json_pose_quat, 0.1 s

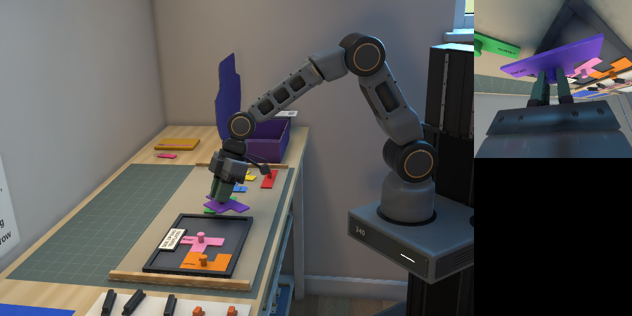R 542 -177 907, 41 1 -91, -1 100 0, 16. Base. Camera 1067 900 1451, -45 -82 -35, -87 49 -6
{"arm": {"position": [0.542, -0.177, 0.907], "rotation": [0.209, -0.006, 0.978, 0.002], "gripper": 0.016}, "base": [0.000, 0.000, 0.000]}

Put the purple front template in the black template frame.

{"arm": {"position": [0.560, -0.171, 0.906], "rotation": [0.208, -0.087, 0.974, 0.019], "gripper": 0.000}}
